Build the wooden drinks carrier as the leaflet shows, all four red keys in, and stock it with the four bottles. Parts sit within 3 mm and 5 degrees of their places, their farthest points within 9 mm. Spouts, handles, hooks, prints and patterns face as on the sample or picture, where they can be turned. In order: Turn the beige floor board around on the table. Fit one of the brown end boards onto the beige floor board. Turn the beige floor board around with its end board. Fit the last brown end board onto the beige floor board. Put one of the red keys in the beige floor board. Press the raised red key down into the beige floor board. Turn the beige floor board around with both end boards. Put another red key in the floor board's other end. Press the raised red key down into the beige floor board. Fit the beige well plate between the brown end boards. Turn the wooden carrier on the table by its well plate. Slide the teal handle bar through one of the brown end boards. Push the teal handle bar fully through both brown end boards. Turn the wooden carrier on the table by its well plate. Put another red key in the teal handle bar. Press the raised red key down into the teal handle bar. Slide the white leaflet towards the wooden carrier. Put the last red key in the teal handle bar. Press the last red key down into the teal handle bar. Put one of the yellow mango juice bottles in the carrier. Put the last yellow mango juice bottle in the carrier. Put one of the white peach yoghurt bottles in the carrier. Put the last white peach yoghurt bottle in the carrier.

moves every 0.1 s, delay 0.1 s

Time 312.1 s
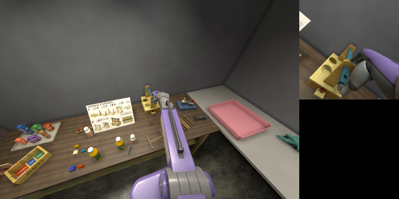C542 R511666432491595528470470591046t515500623i515591622m507533572r492529566l483531559e529625369

R500500500t500505499m500502507r500501503
Rm500501506r500501503l500501502
Rt499504500i500496501m500501504r500501503l500501502
Ri500495501l500501502
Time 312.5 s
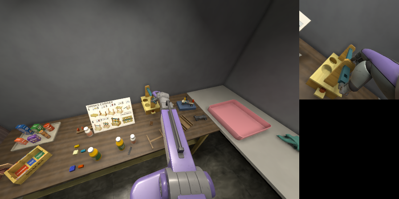C542 R511666432491595528470470591047t515503622i515595621m506536585r492530575l482532567e529625369

Ri500494501l501500503
Ri500493501
hold
Ri500493501
Ri500493501
Rt500505500i500492502
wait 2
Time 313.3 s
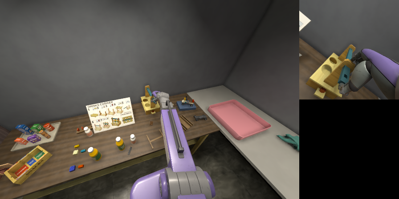C542 R511666432491596528470470591047t515503622i515593621m506536587r492531578l482532570e529625369

hold
Rt500504500i500495501
Rt500508500i500493501m500499498r500500498l500500499
Rt501512500i501489501m500498496r500499496l501499496
Rm500498496l502499496
Rm501498496r500499496l502500496
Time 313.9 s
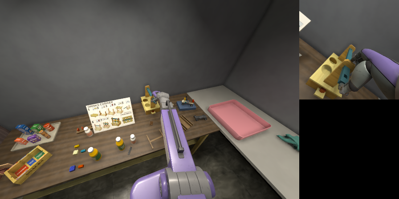C542 R511666432491595528470470591045t515503622i515591622m506535584r492531576l482531568e529625369

Rt500504500i500497501m500502503r499501503l500501502
Rt500502500r499501503l499502504
Ri500498501l499501504
Rt500503500m500501502
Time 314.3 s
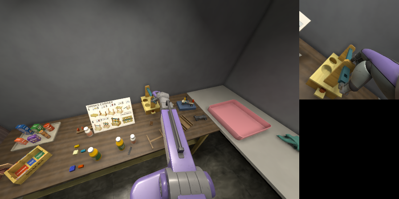C542 R511666432491595528470470591045t515504622i515591622m506536586r491531578l482532569e529625369

Rl500500501
Rt500503500
Rt500507500i500493501m500499498r500499498l501500500
Rt500511500i500488501m500498496r501499496l502499496
Rt500511500m500498496
Ri501489501m500498496r500499496l502499496
Rt500503500i500499500m500502503r500501503l499501502
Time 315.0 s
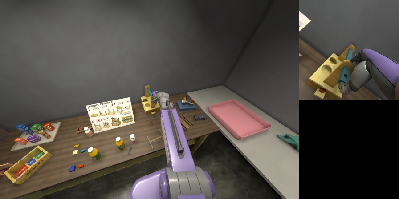C542 R511666432491595528470470591042t515505622i515588622m506535583r492530575l483531566e529625369

Rt500504500i500498501r500501503l500500504
Rt500505500r500501503
R500500501t500501500i500489501l500501503
Rt500505500i501483501m500499499r500500498l500501500
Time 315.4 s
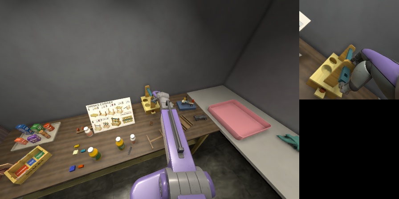C542 R511666432491596528470470591043t515506622i515590622m506537586r492531578l483531569e529625369

Rt500510500i501480501m500498496r500499496l501500498
Rt501514499i501484500m500498496l501499496
Rt501511500i501491500m500498496r500499496l501499496
Rt501513500i501491500m500498496r500499496l501499496
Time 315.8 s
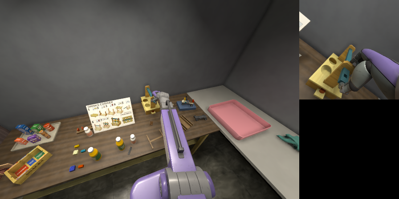C542 R511665433491595528471470591038t515505622i515581623m506535583r492531575l483531566e528625369

Ri501491500m500499496r500499496l501500496
Rt500512499m500499496r500499496l501500496
Rt500507499i500493500m500499496r500499496l501500496
Rt500509499i500491500m500499496r500499496
Rt500506500i500493500m500499496r500499496l500500498
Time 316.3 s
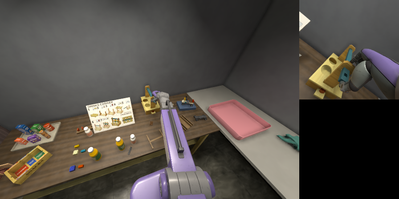C542 R511665433491595528471470591034t515508622i515581623m506533576r492529570l484530560e528625369

Rt500509499i501491500m500499496r500499496l500500498
R501501501t501510499i502490500m500500497r500500496
Rm500500497l500501499
Ri501490500r500500497
R500501500t500509499r500500497
Rm500501499
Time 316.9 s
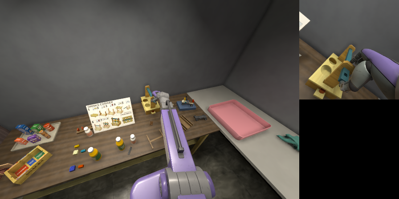C542 R511665433491595528471470591033t515509622i515580623m507532571r492528564l483531556e529625370

hold
Rt500509499
hold
hold
hold
hold
hold
hold
hold
hold
hold
hold
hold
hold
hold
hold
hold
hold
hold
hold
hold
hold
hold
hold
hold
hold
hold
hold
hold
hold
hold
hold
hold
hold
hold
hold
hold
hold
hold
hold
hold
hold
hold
Rt499505500i500494500
Rt500507499i501492500r499501499
Rt500508499i501491500
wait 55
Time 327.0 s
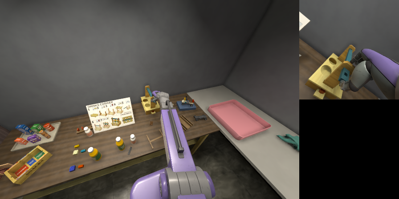C542 R511665433491595529471470591031t515510623i515579623m507533570r492529564l483531556e528625370

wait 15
Rt500508500i501491500
Rt500513499i501487499
Rt501516498i502484499
R501501499t501518497i502480497
Rt501521496i502480497
Rt500502499i500503500m500501508r500500506l500500507
Rt499505499i499507500m500504517r499502514l499501514
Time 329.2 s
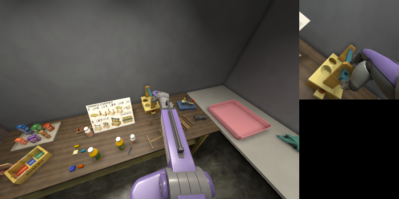C542 R511665433491595529471470591024t516513622i515572622m507533570r492529564l483531557e529625369

Rt499506499i499508500
Ri499505500
Rt500504500
R501499500i500500501
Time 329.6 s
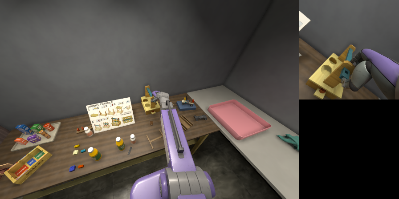C542 R511666433491596528470471591027t515517622i514582623m507536587r491531578l482532570e529625369

hold
Rt500501500i501497500
Ri501496500
Ri500496500
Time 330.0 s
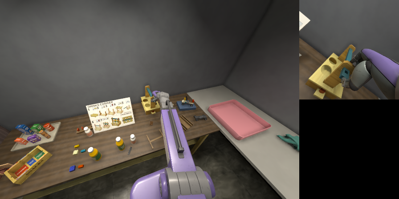C542 R511666433491596528470471591027t515518622i515582623m507537587r491531579l482532570e529625370

Rt500501500i500496500
Rt500502499i500495500r500500499
R500500501t501508499i501489500m500499497r501499497l501500499
R500500502t501515497i501483499m500498496r501499496l501499496
Rt501518496i501482498m500498496r500499496l502499496
Rt501520495i501482497m500498496r500499496l502499496
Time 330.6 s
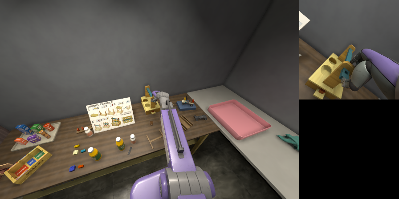C542 R511666433491596528471471591023t515518622i515576623m507536585r492531577l482532568e528625370

Rt500499500i500502500m500501503r500501502l500501503
Ri500505500m500501503r500501503
hold
Ri500503500m500501502l499501502
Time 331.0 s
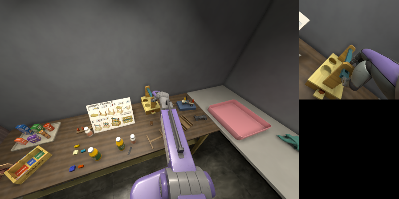C542 R511666433491596528470471591020t515520622i515574623m507535585r492531577l483532568e528625370

Ri500501500l500500502
Rt500501500i500499500
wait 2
R500499501t500496500i500504500
R500499502t500493500i500507500
R500499502
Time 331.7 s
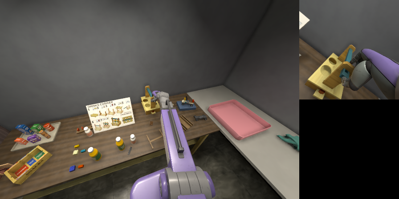C542 R511666434491596528470471591022t515519622i515576623m507536587r492531578l482532570e528625370

R500497501
R500489500
R500479499
R501474499
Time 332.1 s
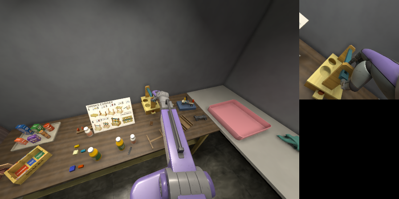C542 R511665434491596528470471591031t515513622i515582623m507536587r492531578l482532570e528624371

R501476499
R501485500
hold
R500498500
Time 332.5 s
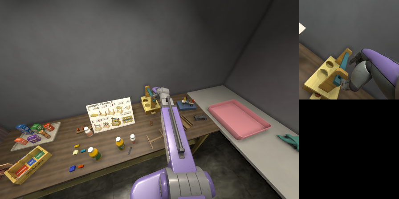C542 R511656434491596528470471591031t515513622i515582623m507536587r492531578l482532570e528617371

hold
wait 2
R501500499
hold
hold
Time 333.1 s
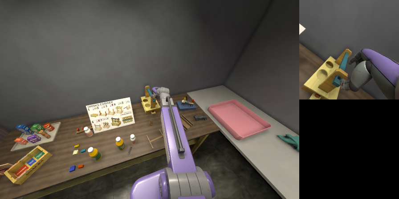C542 R511656434491596528470471591031t515513622i515582623m507536587r492531578l482532570e528617371

hold
R506490503498500502500t500498500i500501500
R512483508496499505500
R520484519493498509500t500499500
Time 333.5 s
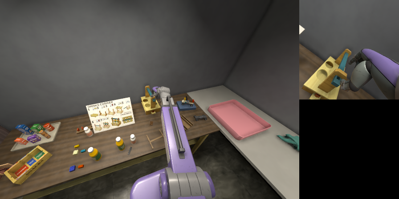C542 R512654435490596527471472591032t515512622i515583623m507536587r492531578l482532570e529616372

R524492528490498512500
R526502534488498513500
R523511535488497514500
R520521535488497514500
